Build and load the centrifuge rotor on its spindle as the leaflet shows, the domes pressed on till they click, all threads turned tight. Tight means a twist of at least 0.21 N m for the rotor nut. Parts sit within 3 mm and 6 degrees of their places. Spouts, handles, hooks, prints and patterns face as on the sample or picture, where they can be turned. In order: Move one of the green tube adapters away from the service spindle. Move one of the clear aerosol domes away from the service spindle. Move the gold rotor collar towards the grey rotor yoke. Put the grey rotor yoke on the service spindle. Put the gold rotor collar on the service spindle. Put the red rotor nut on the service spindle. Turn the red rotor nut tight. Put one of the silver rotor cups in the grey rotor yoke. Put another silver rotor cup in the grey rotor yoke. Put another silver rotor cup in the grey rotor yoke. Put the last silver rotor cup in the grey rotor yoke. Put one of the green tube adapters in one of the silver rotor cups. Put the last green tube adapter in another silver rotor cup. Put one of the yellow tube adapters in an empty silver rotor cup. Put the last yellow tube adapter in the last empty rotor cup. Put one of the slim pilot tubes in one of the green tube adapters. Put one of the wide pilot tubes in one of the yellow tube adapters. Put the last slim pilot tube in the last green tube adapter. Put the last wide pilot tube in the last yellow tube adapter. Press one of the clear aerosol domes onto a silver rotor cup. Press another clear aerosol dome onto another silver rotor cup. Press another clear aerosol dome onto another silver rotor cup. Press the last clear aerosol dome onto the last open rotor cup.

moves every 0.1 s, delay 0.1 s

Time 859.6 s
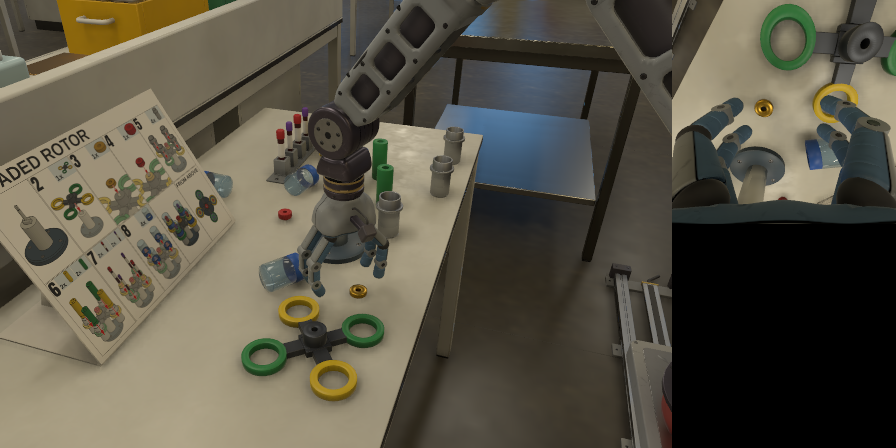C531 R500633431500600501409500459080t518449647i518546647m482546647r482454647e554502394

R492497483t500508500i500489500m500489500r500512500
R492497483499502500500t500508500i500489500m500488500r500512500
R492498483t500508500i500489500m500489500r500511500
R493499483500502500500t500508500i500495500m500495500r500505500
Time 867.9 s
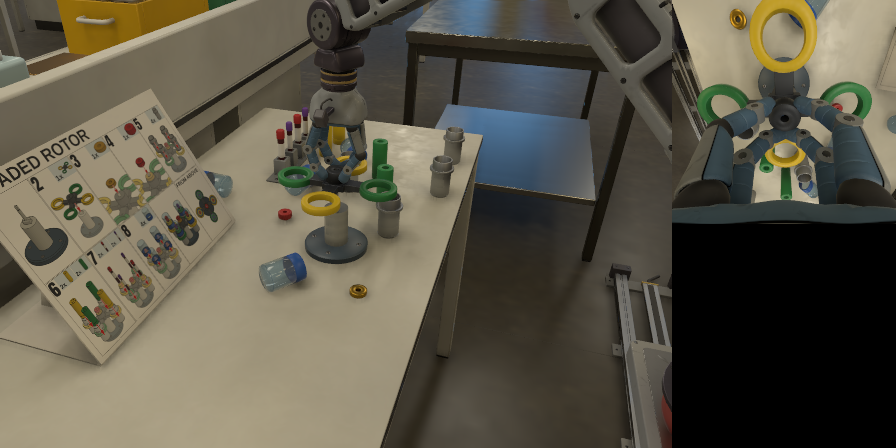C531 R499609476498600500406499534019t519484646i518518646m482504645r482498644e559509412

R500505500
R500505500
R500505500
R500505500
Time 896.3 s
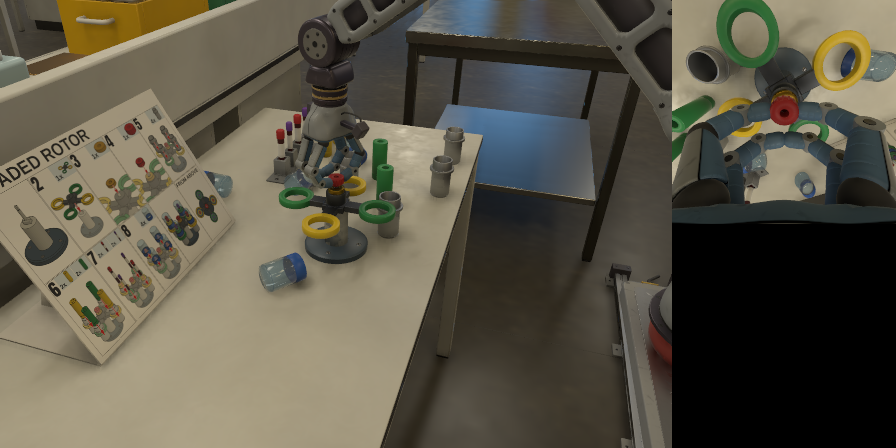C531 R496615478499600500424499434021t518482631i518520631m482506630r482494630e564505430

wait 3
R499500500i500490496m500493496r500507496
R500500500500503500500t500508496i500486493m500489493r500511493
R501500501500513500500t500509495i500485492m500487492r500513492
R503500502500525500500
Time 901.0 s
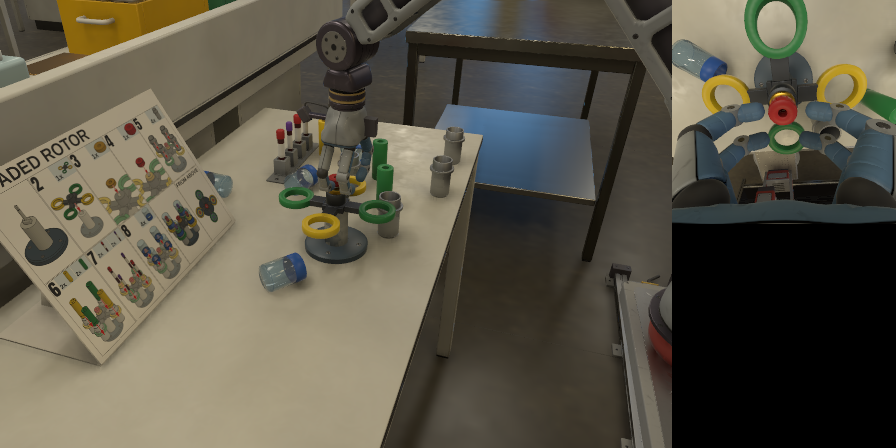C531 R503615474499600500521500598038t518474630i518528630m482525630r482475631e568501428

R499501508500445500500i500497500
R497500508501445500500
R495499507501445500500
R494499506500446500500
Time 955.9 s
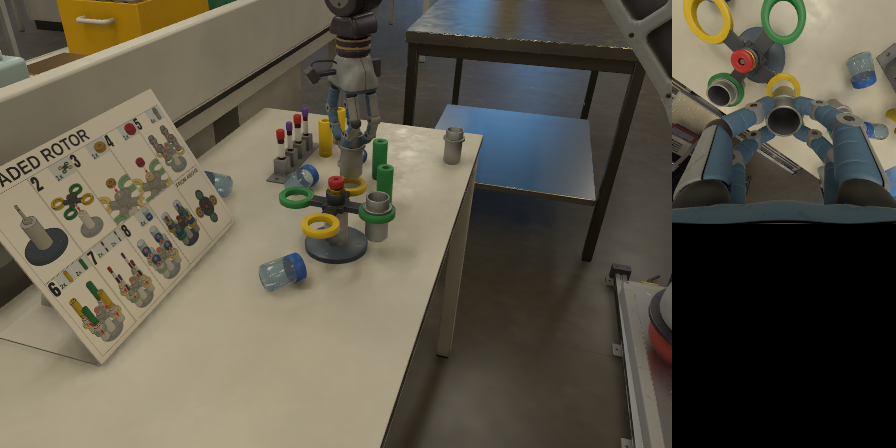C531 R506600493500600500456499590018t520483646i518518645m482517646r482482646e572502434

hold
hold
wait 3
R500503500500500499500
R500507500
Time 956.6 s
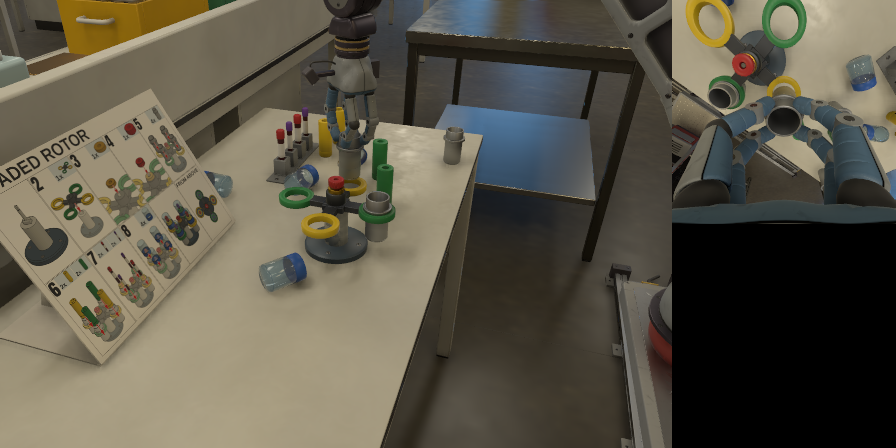C531 R506600493499600500456500590018t520483646i518518645m482517646r482482646e571502434

R500512500
R500516500
R500521500
R500523500
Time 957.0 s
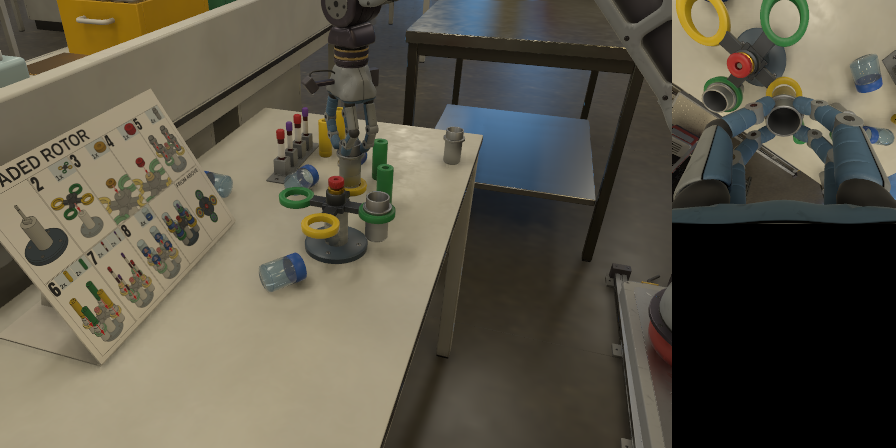C531 R506606493500600500456500590018t520483646i518518645m482517646r482482646e570504436

R500523500t498515494i501478491m501478491r501523490
R500523500
R500518500
R500512500i501478491m501478491r501523490
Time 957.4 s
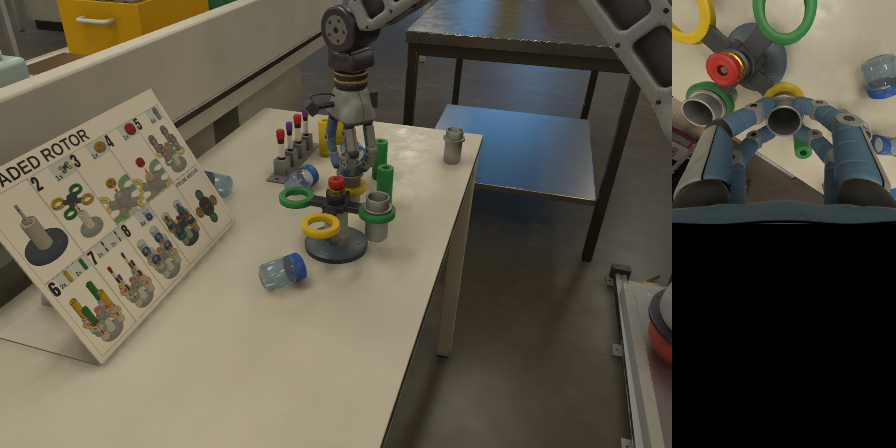C531 R506616493500600500456500590019t519483646i518518646m482518646r482483646e567508438

R500506500i501478491m501477490r501523490
R500503500i501478491m501477490r501523490
Ri501478491m501477490r501523490
Ri501478491m501477490r501523490
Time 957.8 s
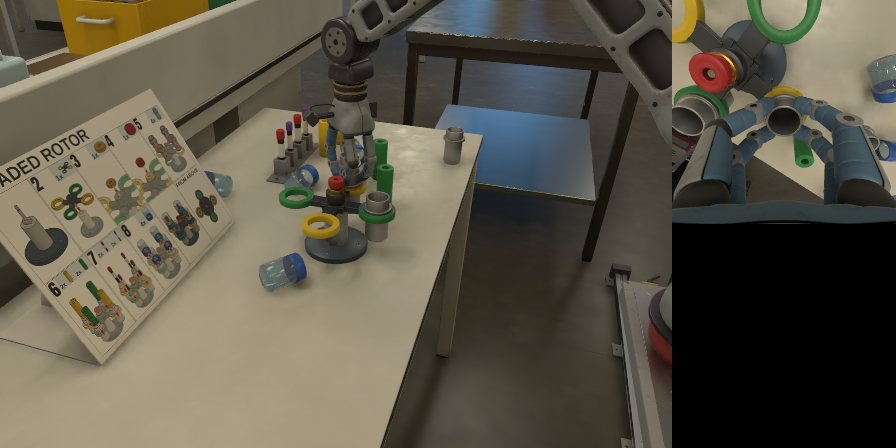C531 R506618493500600500456500590020t519482646i518519646m482518646r482482646e567508439

Rt499511495i501483493m501483493r501517493
Rt500504499i500494498m500494498r500506498
R500501500t500499500i500501500m500501500r500499500
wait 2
Rt500499500i500501500m500501500r500499500
Rt500497500i500502500m500502500r500498500
Rt499492500i500507500m500507500r500493500
Rt499489500i500510500m500510500r500490500
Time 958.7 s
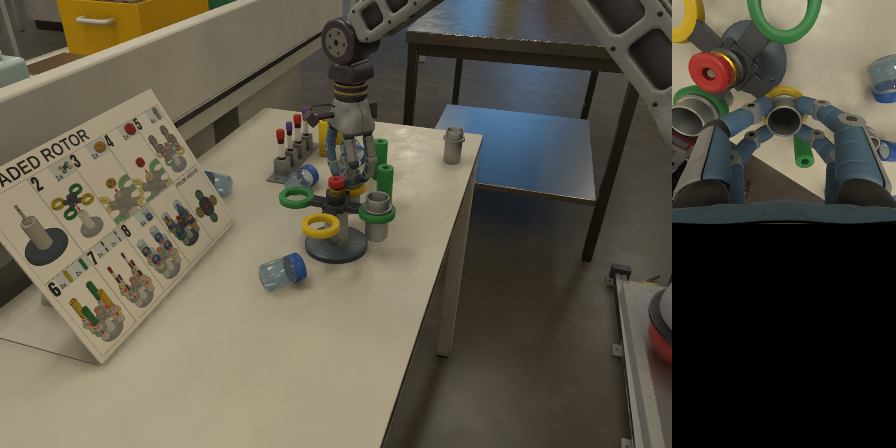C531 R506619493500600500456500590025t519480646i518521646m482521646r482479646e567508439

Rt500493500i500507500m500507500r500493500
R500499500t500498500
R500493500
R500484500
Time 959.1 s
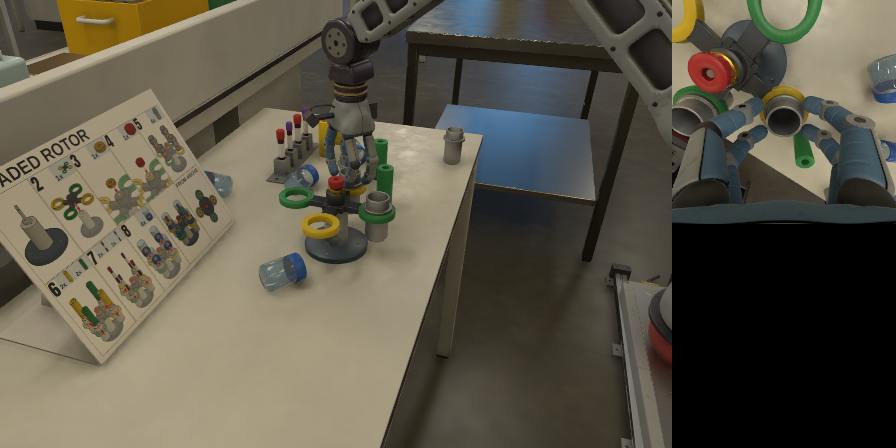C531 R506618493500600500456500590043t519471646i518529646m482529646r482471646e567508438

R500480506
R500481515
R500486530
R500494543
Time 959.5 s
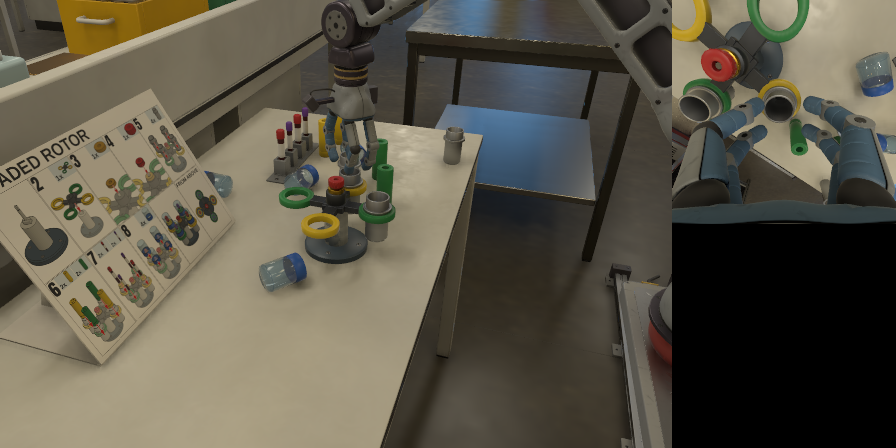C531 R506610498500600500456500590042t518471646i518529646m482529646r482471646e568508440

R500503551
R500508552
R500513551
R500517548
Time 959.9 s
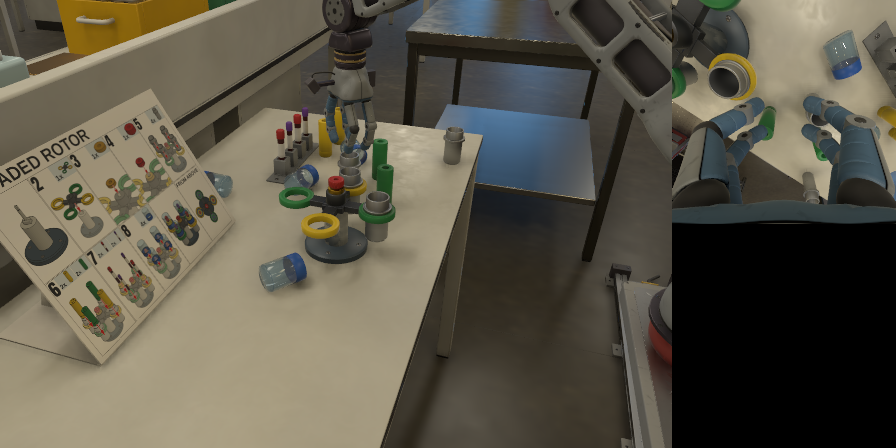C531 R506612519500600499456501590042t518471646i518529646m482529646r482471646e566523454

R500519536
R500519521
R500512509
R500505503
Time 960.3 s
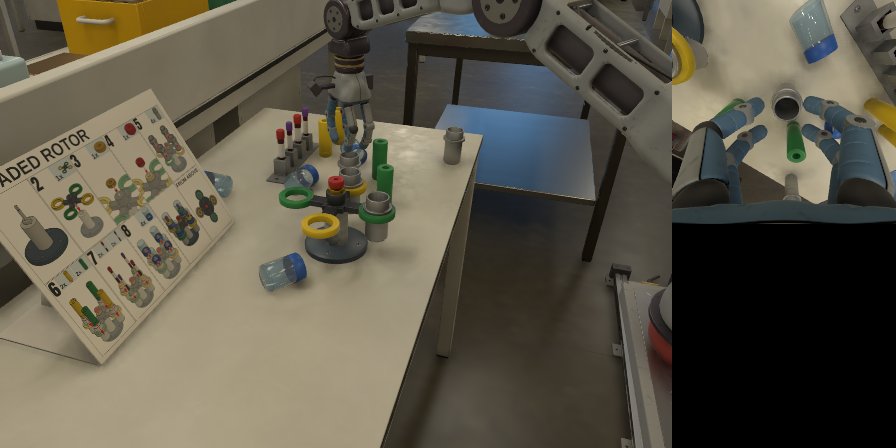C531 R507620533500600499456501590042t518471646i518529646m482529646r482471646e564535462

hold
hold
hold
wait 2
R500509499
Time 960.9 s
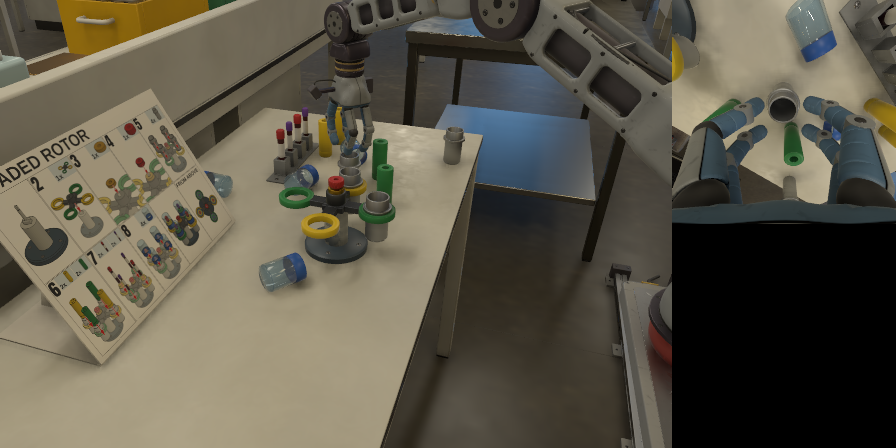C531 R507620533500600500456500590042t518471646i518529646m482529646r482471646e564535461

R501518499500499500500t500501500i500499500m500499500r500501500
R501519499t500504500i500496500m500496500r500504500
R501514500
R500508500t500504500i500496500m500496500r500504500
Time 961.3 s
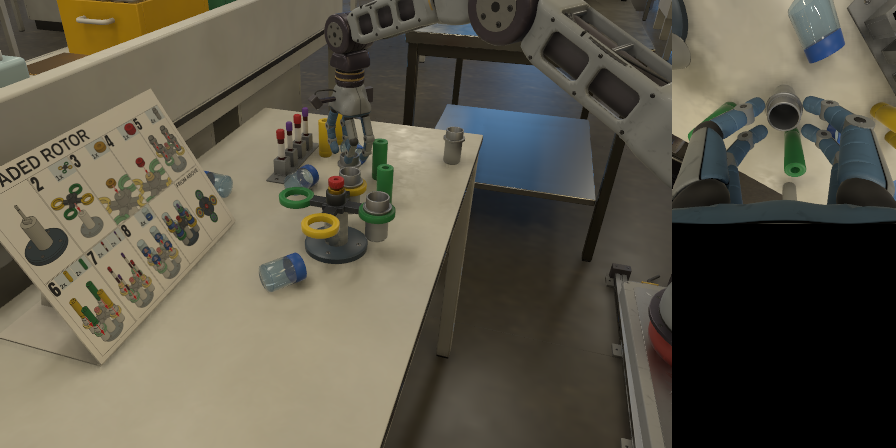C531 R507626533500600500455500589040t518473646i518528646m482528646r482472646e564536462

Rt500504500i500496500m500496500r500504500
Rt500504500m500496500r500504500
Rt500504500i500496500m500496500r500504500
Rt500504500m500496500r500504500
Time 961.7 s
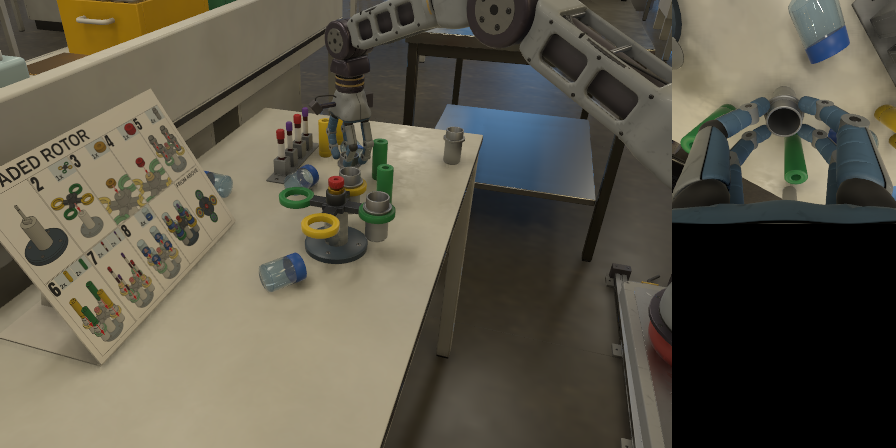C531 R507628533500600500455500590028t518479646i518523646m482523646r482478646e564537462

Rt500504500i500496500m500496500r500504500
Rt500499500m500501500r500504500
Rt500501500i500500501m500499500r500501500
Rt500507498i500492498m500489497r500509497
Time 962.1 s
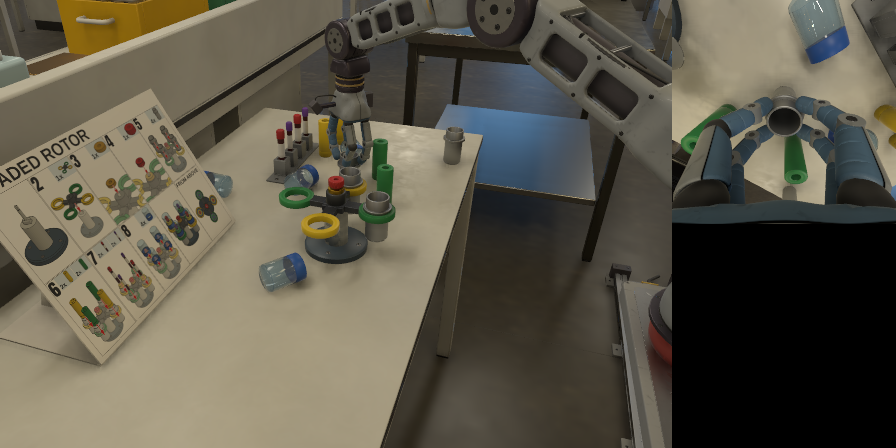C531 R507628533500600500455500590024t519480647i518521646m482522647r482480647e564537462

Rt500514495i500482493m500479492r500518493
R500498500t500517493i500476489m500474489r500524489
R500489499i500478490m500477490r500523490
R498478497i500479491
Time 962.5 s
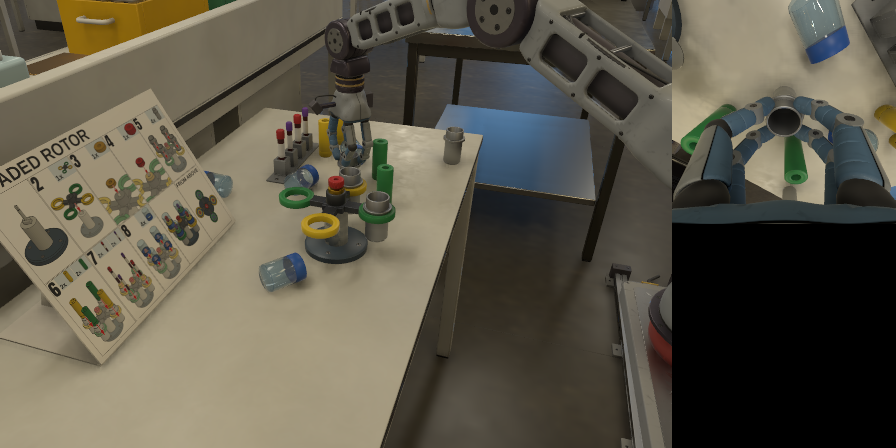C531 R507627533500600500455500590018t519483646i518518645m482518646r482482646e564536462

R493469485
R487464473
R482464463
R479470458
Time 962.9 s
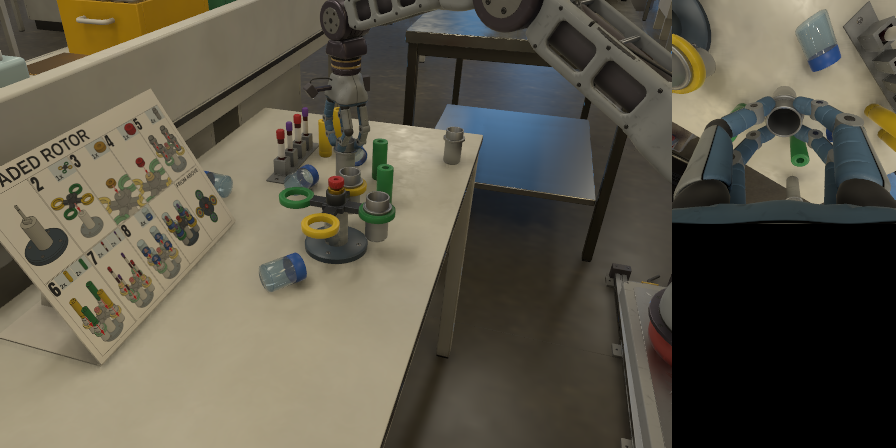C531 R503613525500600500455500590018t519484646i518518645m482518646r482482646e563526454

R478475455500501500500
R478478454
R477480453
R477483453
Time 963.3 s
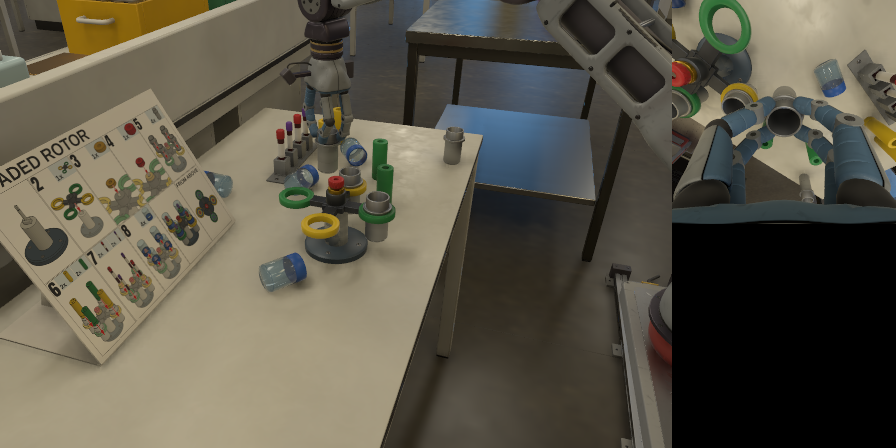C531 R493603505500600500456499590018t519484646i518518645m482518646r482482646e561516442

R477488453
R478492455
R483500466
R489506479
